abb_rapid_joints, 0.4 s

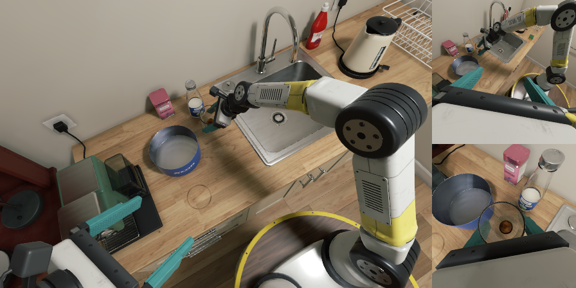R joints -17 32 -8 98 38 24 105, 722 32 1024, 46 40 -79, 77 -63 12, 77. L joints -18 -23 -43 93 25 97 97, 352 272 1369, 33 -68 -66, -89 -45 2, 110. Camera 243 182 1759, 44 -15 -88, -47 -88 -8
T_ROB_R: MoveAbsJ [-16.7,31.6,-7.7,98.2,37.6,23.9,104.8], vmax, fine, tool0;
T_ROB_R: g_MoveTo 77.2;
T_ROB_L: MoveAbsJ [-18.2,-22.6,-42.8,93.4,25.5,97.0,96.9], vmax, fine, tool0;
T_ROB_L: g_MoveTo 110.0;

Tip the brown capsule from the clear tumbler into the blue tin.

T_ROB_R: MoveAbsJ [-14.1,30.3,1.4,96.8,38.4,18.6,91.4], vmax, fine, tool0;
T_ROB_R: g_MoveTo 61.7;
